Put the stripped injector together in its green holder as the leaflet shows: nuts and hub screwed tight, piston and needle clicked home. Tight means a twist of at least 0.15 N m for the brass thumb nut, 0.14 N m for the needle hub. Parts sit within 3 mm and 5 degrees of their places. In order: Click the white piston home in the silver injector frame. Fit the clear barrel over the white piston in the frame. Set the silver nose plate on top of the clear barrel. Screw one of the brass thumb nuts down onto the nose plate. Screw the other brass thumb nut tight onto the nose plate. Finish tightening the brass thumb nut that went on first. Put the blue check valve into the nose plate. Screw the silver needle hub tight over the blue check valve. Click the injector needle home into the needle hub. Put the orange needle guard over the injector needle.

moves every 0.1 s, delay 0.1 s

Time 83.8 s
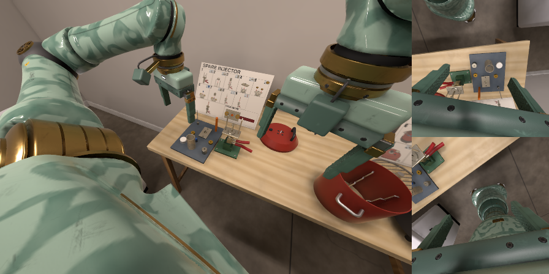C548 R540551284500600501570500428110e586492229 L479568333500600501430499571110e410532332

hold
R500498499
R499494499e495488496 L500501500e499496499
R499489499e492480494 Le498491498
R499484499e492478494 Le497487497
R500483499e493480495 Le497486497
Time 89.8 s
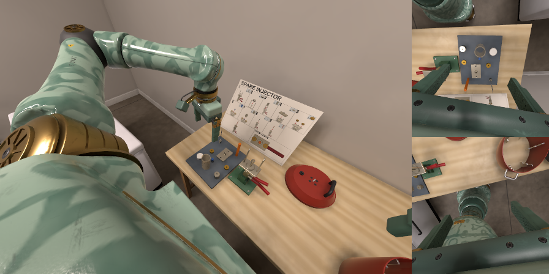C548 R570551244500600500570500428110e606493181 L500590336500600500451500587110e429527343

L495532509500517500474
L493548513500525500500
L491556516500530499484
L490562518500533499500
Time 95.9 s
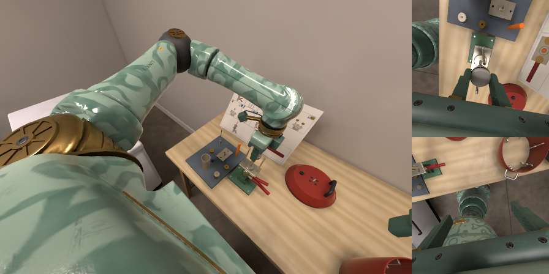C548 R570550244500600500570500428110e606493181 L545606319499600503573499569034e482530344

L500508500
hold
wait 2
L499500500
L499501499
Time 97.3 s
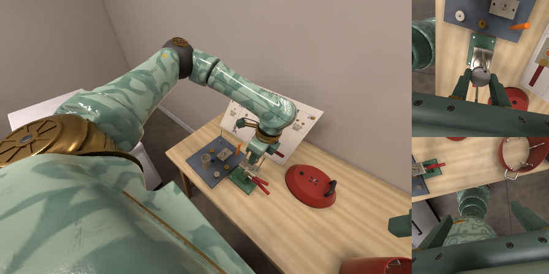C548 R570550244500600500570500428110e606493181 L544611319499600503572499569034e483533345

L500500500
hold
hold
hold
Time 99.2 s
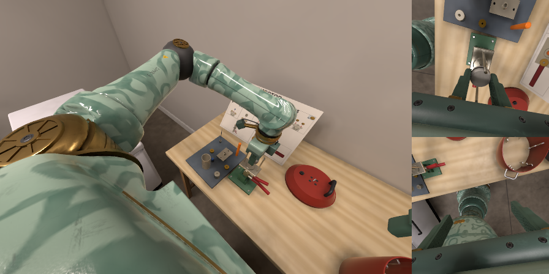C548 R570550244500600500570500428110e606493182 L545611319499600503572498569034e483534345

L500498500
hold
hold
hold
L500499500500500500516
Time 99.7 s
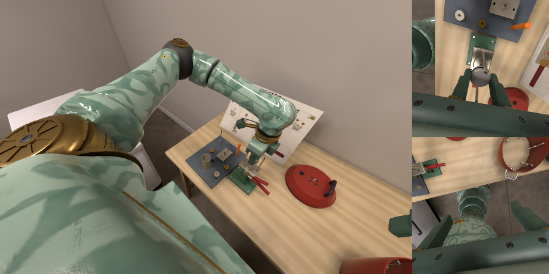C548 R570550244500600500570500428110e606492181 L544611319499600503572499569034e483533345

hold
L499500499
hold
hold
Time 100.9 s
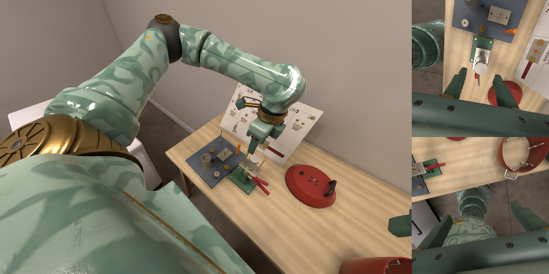C548 R570550244500600500570500428110e606493181 L539593321499600503572499569050e474523346

L457530518499500500506
L453539519
L453540519
L452541519500499500500
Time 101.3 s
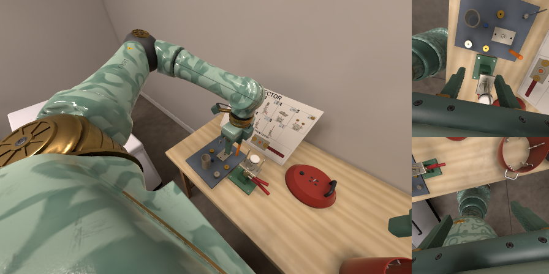C548 R570550244500600500570500428110e606493181 L520607328499600501572500569056e455533349

L454540519500499500504
L458538517
L465535514500500500500
L478529509
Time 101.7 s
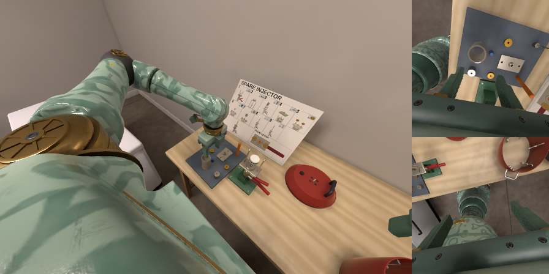C548 R570550244500600500570500428110e606493181 L502624335499600500572500569060e437542346

L491522504
L498512501
hold
hold
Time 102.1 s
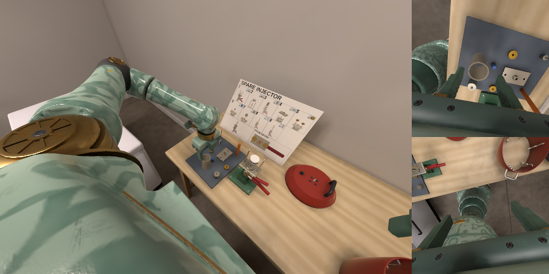C548 R570550244500600500570500428110e606493181 L500630336499600500572500569060e436544346

hold
L499509497500500499500e503500501
L499518496e504505501
L499521497e505508501
L500520499
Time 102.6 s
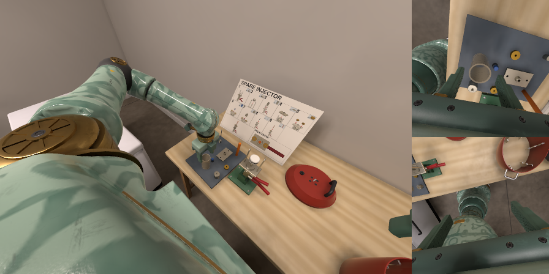C548 R570550244500600500570500428110e605492181 L499634335500600500572500569060e437546346

L500518499500499500500
L500514499
L500508500
hold
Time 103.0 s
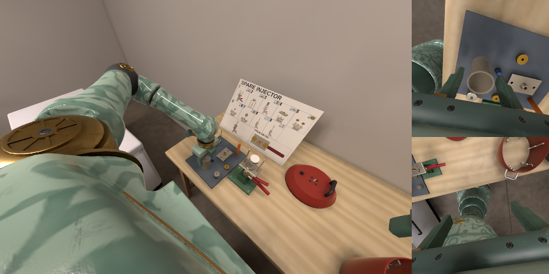C548 R570550244500600500570500428110e605492181 L499641335500600500572500570060e440548346

hold
L499499499500500499476
hold
hold
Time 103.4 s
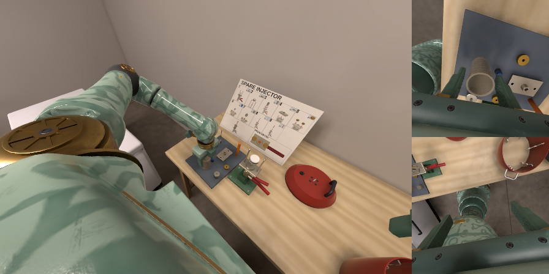C548 R570550244500600500570500428110e606492181 L499641335501600500572499570042e439548346

L500500500
L500500500500500500493
L500500500500500500504
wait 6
L501500500
hold
hold
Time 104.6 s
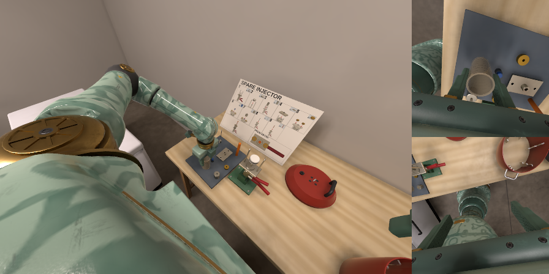C548 R570550244500600500570500428110e606492181 L499641335501600500572500570042e439549346

hold
L500487500
L499471500
L499455500
L499445500500501501500
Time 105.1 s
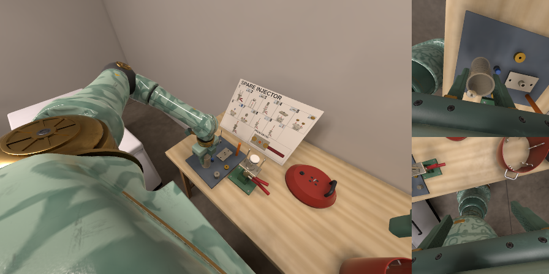C548 R570550244500600500570500428110e605492181 L499634335501600500572499570042e435544345

L500439500
L501438499
L506439497e498475499
L514443494
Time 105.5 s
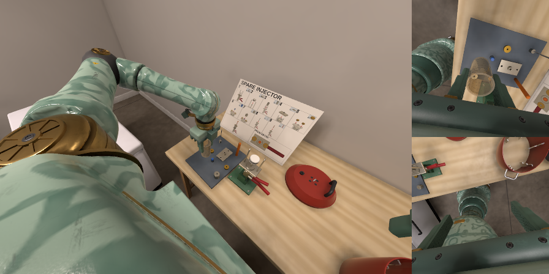C548 R570550244500600500570500428110e606492181 L500609335501600500572499570042e431535344

L529452488
L542462483500500501500
L551473479
L554479478501500501500
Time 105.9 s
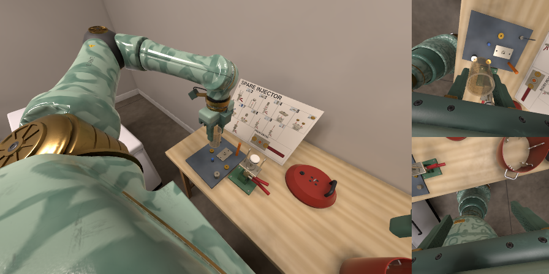C548 R570550244500600500570500428110e605492181 L513590330500600501572500570042e448524347

L555482477
L554483477
L548488479
L539493483
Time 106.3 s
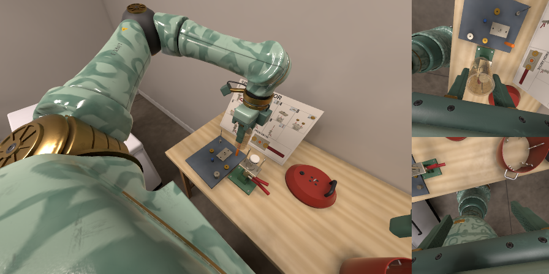C548 R570550244500600500570500428110e605492181 L536583321498600502571500570042e473517344

L524503490
L511510496
L503509500500499500500
hold
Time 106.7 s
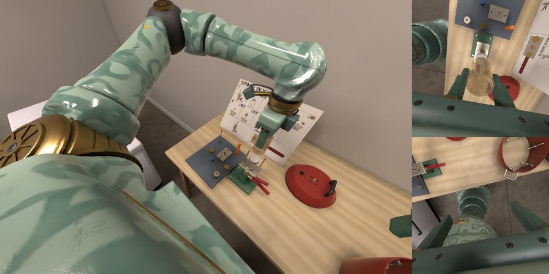C548 R570550244500600500570500428110e605492181 L545585318499600502571499570042e480518343

L500500500501500500500
hold
hold
hold
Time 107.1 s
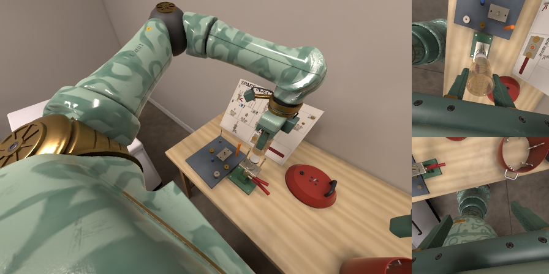C548 R570550244500600500570500428110e605492181 L545585318499600503571499570042e481518343

hold
L499510500
L499521500499500499500
L499525500
L499520501
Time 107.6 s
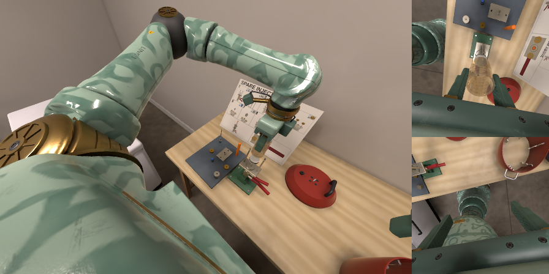C548 R570550244500600500570500428110e605492181 L545591318499600502571499570042e481522344

L500511500
L500503499
hold
hold
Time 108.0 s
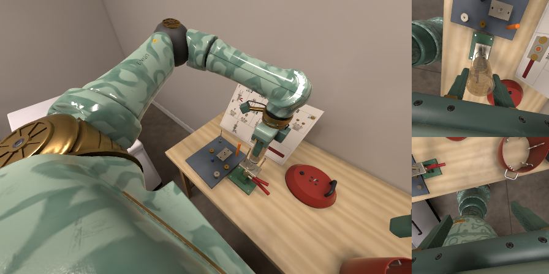C548 R570550244500600500570500428110e605492181 L545595318499600502571499570042e481524344

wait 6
L499501500
L500502500
L500503500
L500503500
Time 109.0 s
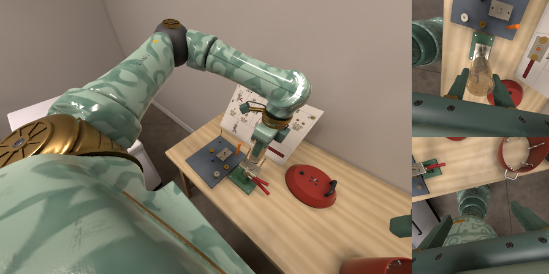C548 R570550244500600500570500428110e605492181 L545596318499600502571499570042e481525344

L499504499
L499504499
L500504500
L500503500
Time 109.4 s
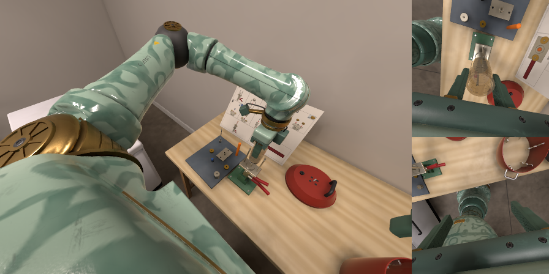C548 R570550244500600500570500428110e605492181 L545597318499600502571499570042e481526344

hold
hold
hold
L500513500501500500500
